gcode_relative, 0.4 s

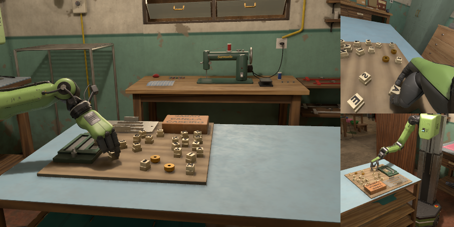R 516 -354 36, 25 17 -95, 56 -83 0, 14, tips 15 27 124, 15 68 125, 7 43 74, -10 41 66. Base. Camera 576 -1283 407, 12 95 -27, 99 -13 -3

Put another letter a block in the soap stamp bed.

G91 G1 X0.0 Y0.0 Z0.0 A0.0 B0.0 C0.0 S4.3
M100 (thumb) 0.4 6.6 0.0
M100 (index) 0.1 -7.1 0.1
